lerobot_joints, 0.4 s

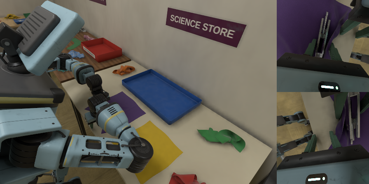R joints 93 35 -81 131 70 -83 8, 338 -55 17, -4 27 -96, 100 -8 -6, 43. L joints 106 27 -91 112 79 -65 -11, 420 -6 18, -3 -38 -92, -100 9 0, 43. Torso joints 361. Base. Camera 125 -643 714, 53 58 -62, 75 -66 2
{"right_j1.pos": 93.0, "right_j2.pos": 34.7, "right_j3.pos": -81.4, "right_j4.pos": 130.8, "right_j5.pos": 69.6, "right_j6.pos": -83.0, "right_j7.pos": 7.6, "right_grip.pos": 39, "left_j1.pos": 105.7, "left_j2.pos": 27.0, "left_j3.pos": -91.4, "left_j4.pos": 111.8, "left_j5.pos": 78.6, "left_j6.pos": -65.4, "left_j7.pos": -10.6, "left_grip.pos": 39, "t1.pos": 360.5, "forward.pos": 0.0, "left.pos": 0.0, "turn_left.pos": 0.0}

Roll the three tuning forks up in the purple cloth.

{"right_j1.pos": 93.9, "right_j2.pos": 34.5, "right_j3.pos": -80.5, "right_j4.pos": 126.9, "right_j5.pos": 71.2, "right_j6.pos": -82.5, "right_j7.pos": 3.9, "right_grip.pos": 39, "left_j1.pos": 105.7, "left_j2.pos": 27.0, "left_j3.pos": -91.4, "left_j4.pos": 111.8, "left_j5.pos": 78.6, "left_j6.pos": -65.4, "left_j7.pos": -10.6, "left_grip.pos": 39, "t1.pos": 360.5, "forward.pos": 0.0, "left.pos": 0.0, "turn_left.pos": 0.0}
